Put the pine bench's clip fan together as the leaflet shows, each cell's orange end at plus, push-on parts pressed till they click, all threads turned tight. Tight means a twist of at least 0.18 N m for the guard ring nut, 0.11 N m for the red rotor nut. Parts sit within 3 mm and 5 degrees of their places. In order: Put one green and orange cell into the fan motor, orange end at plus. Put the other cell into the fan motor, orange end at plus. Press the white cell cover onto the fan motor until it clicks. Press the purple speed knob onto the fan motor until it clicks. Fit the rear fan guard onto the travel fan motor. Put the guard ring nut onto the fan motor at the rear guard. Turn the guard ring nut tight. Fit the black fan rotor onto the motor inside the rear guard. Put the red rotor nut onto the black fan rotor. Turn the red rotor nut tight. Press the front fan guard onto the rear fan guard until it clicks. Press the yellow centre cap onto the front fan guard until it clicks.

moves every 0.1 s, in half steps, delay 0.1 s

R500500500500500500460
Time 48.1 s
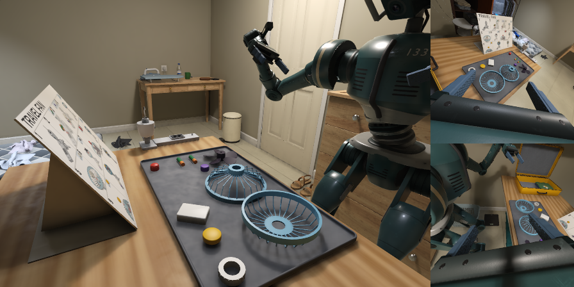C521 R553512470528544415417468455110e575544548 L576512339419544537537490592110e665548321

R497504503500500500460 L508500497
R494510508500502500460 L517498494
R490522514503508501466 L535494486
R483536518506514500500 L556488477
R478546518511520501500 L566480472
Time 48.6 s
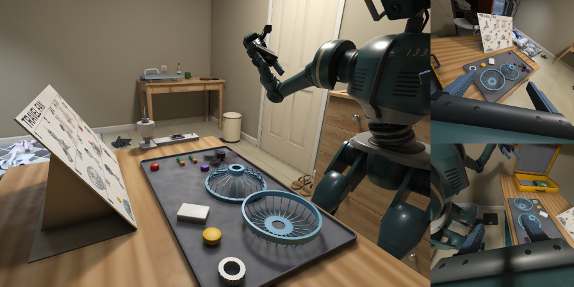C521 R551515472525545414415468458075e577546548 L581512337418544537537490592110e669548321

R475552514513524500500 L568474471498500501500
R472556511515528499500 L556476477
R471558508516530499500 L537482486
R472556505516530497500 L518490492
R473556502514530498500
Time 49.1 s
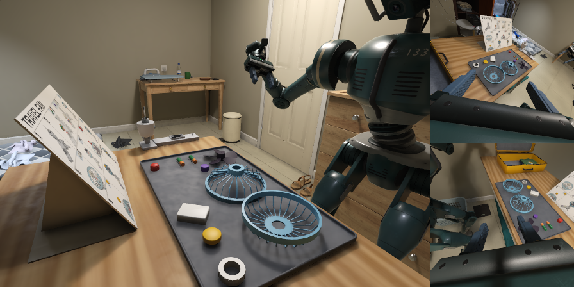C521 R544530475505556417407473476064e585554547 L596506331418544537537491593110e678546320

R475556502514530498500e533510504
R475554500513528496500
R476548497513526496500 L500500500
R480540496511522496500
R487528498509516497500
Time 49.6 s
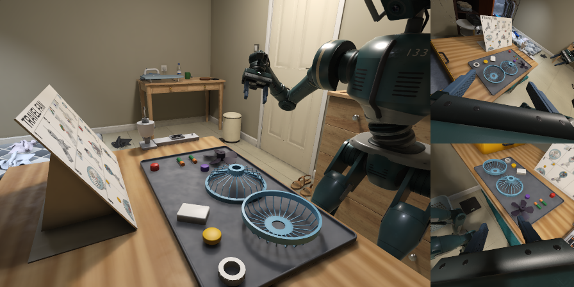C521 R537544475487566426402478498064e592556547 L596506331418544537537491592110e678546320

R491518499506512498500
R496510499
R497504499
hold
R500500500
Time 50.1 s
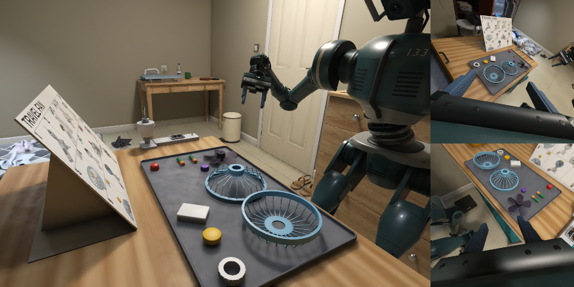C521 R535548475483569429402479504064e594556548 L596506331418544537537491592110e678546320

hold
B504501498
B515502492
B529504485
B542505478
B552506472
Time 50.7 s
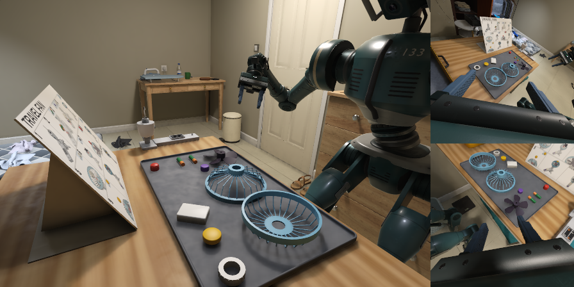C521 R530548473480569430402479507064e591556545 L586506328419544539540491591110e671546316

B559507469
B561507468
B559507469
B553506472
B544506476
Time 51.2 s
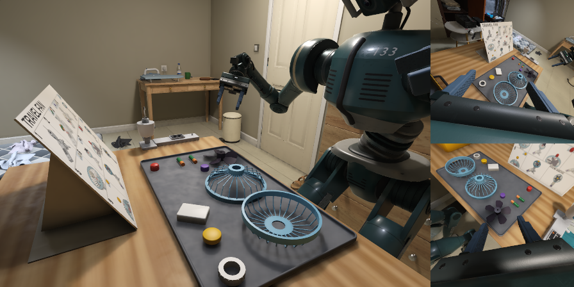C521 R509548468473569433404479518064e578556533 L548506317425544548550491586110e632546296

B532504482
B518502490
hold
hold
hold
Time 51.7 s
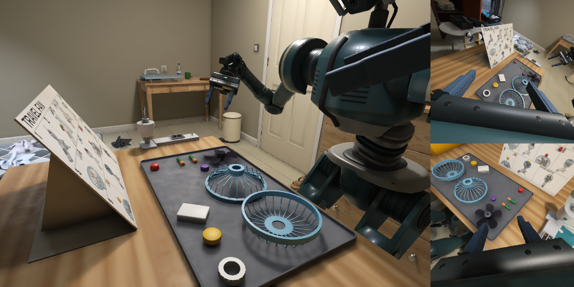C521 R501548467470569434405479522064e571556527 L533506314427544552554491584110e611546288

hold
hold
hold
R500510500502502499500
R497522499503506497500
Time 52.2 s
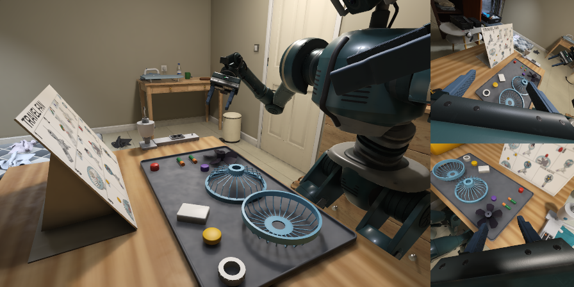C521 R501548467469569434405479522064e572556528 L533506314427544552554491584110e612546288

R491534499505512496500
R486540496508518493500
R481546494511524490500
R475548489513528487500
R472546484512532485500
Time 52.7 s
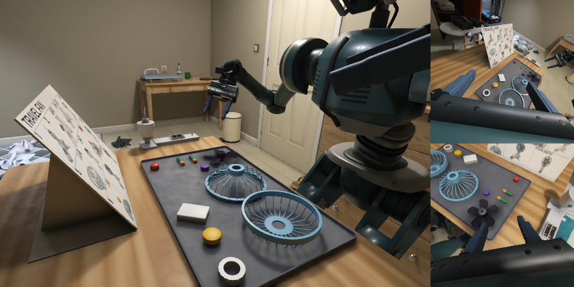C521 R497558466465575445408483536064e573556528 L533506314427544552554491584110e612546288

R470540478512532485500
R470534472510530486500
R472528467510530486500
R477524463508532485500
R481520462508532485500
